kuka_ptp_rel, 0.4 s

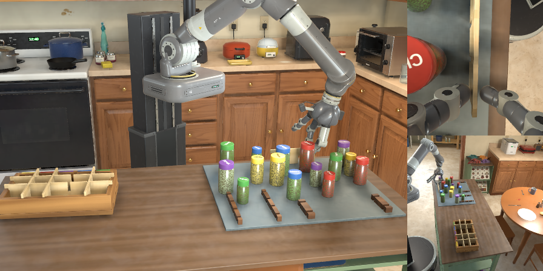R joints -10 50 15 88 -35 70 -133, 571 179 69, -23 -13 -96, -81 57 11, 10, tips 0 -18 176, 30 121 161, 0 16 178, -30 124 157. Torso joints 886. Base. Camera 1414 -1100 660, -69 63 -35, 67 74 0

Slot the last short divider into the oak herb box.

GRIP(0.5)
SET_thumb({thumb_x 0.0, thumb_y 4.9, thumb_z 0.0})
SET_middle({middle_x 0.0, middle_y -3.9, middle_z 0.2})
